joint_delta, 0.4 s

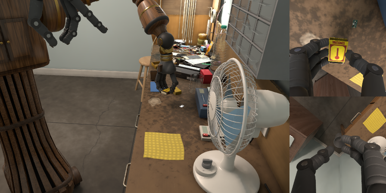R joints 110 -23 7 8 -115 -65, 665 37 461, 0 0 -100, 0 100 0, 14, tips 0 -17 145, 23 15 146, 0 15 146, -23 101 131. L joints -42 116 91 -62 38 1, 499 577 87, 16 -3 -99, 99 3 16, 30, tips 0 24 144, 23 -24 146, 0 -24 147, -23 -24 146. Torso joints 688. Camera 1175 -143 596, -67 56 -49, 64 77 1

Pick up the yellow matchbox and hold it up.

R489500520496490501500t500500500i500500500m500500500r500502498 L576434546426520428485t500478492i500512496m500512496r500512497
